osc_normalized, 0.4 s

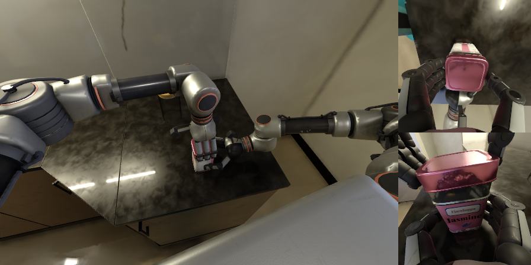R 433 -170 49, 21 93 -31, 97 -23 0, 68, tips 0 -47 145, 23 38 146, 0 39 146, -23 39 146. L 431 -155 130, 3 -5 -100, 99 -12 4, 76, tips 0 49 145, 23 -43 147, 0 -44 147, -23 -43 147. Base. Head -20 50. Camera 122 -27 600, 60 -22 -77, -35 -94 0

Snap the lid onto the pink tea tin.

[0.000, 0.000, 0.000, 0.000, 0.000, 0.000, 0.16, 0.000, 0.000, 0.000, 0.000, 0.000, 0.000, 0.000, 0.000, 0.000, 0.000, 0.000, 0.000, 0.005, -0.005, -0.025, 0.086, 0.059, 0.004, 0.03, 0.000, 0.000, 0.000, 0.000, 0.000, 0.000, 0.000, 0.000, 0.000, 0.000, 0.000, 0.000, 0.000, 0.000, 0.000, 0.000, 0.000]
